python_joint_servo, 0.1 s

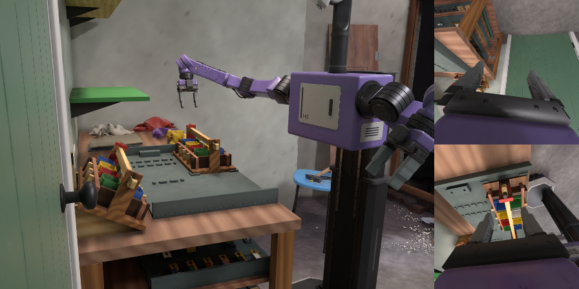R joints 135 96 71 64 -12 -164 -34, 328 -672 248, 5 33 -94, -99 14 0, 60. L joints 145 138 67 134 -52 -120 20, 340 445 210, 52 -24 -82, 42 91 0, 94. Torso joints 730. Base. Camera 1070 982 470, -46 -86 -23, -88 48 1
right.servo_j([2.355, 1.680, 1.232, 1.112, -0.211, -2.859, -0.595])
right.gripper.move(0.060)
left.servo_j([2.536, 2.406, 1.170, 2.344, -0.911, -2.090, 0.355])
left.gripper.move(0.094)
torso.move(0.730)
base.move(0.000, 0.000, 0.000)

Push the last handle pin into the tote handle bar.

right.servo_j([2.201, 1.659, 1.377, 1.096, -0.172, -2.878, -0.578])
left.servo_j([2.535, 2.404, 1.169, 2.345, -0.911, -2.089, 0.357])
